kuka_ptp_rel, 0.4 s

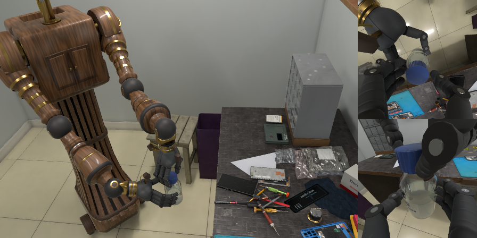R joints 39 -12 25 79 -48 -17, 705 105 76, 43 85 -29, 89 -46 -3, 63, tips 0 -36 145, 23 43 146, 0 45 146, -23 45 146. L joints 54 -11 42 -6 -96 -65, 712 108 160, 0 -2 -100, -29 96 -2, 55, tips 0 37 145, 23 -36 147, 0 -35 147, -23 -35 146. Torso joints 818. Camera 1425 -279 1014, -69 43 -59, 59 81 -9

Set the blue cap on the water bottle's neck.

R: GRIP(48.2)
L: PTP_REL {A1 -0.84, A2 -0.17, A3 1.51, A4 -0.55, A5 -0.07, A6 35.66}
L: GRIP(54.2)
